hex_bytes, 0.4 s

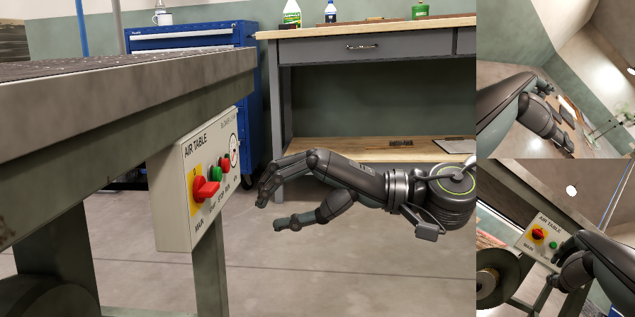R 38 249 628, -83 53 19, -52 -85 12, 26, tips 18 34 148, 25 77 149, 4 78 149, -15 78 145, -33 80 130. L 663 105 -464, -88 8 -46, -45 8 89, 114, tips 18 13 147, 25 -124 148, 5 -124 149, -15 -125 145, -33 -123 122. Camera 864, -2 25 97, 100 6 0

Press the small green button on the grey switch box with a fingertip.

8018008008008008009D1B37B1861B84CC1A6DE7FFBF179B7BDB6E79E7809C07B38008007FF800800800000800800800800800800800800800800800800800800800
